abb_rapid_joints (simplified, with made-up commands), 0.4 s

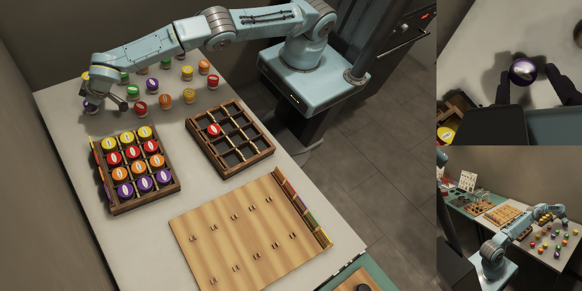R joints 2 75 -23 38 0 52 9, 842 -151 48, 39 -24 -89, -55 -83 -1, 55. Torso joints 530. Base. Camera 914 581 861, -36 -41 -84, -83 55 9
MoveAbsJ [1.9,74.6,-22.8,38.1,-0.3,51.6,9.0], v10, fine, tool0;
g_MoveTo 54.7;
Set_torso [530.1];
Set_base [0.0,0.0,0.0];

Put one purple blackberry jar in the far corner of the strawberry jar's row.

MoveAbsJ [1.9,74.5,-22.8,38.2,-0.3,51.6,9.0], v10, fine, tool0;
g_MoveTo 34.4;
Set_base [0.0,-0.1,0.0];
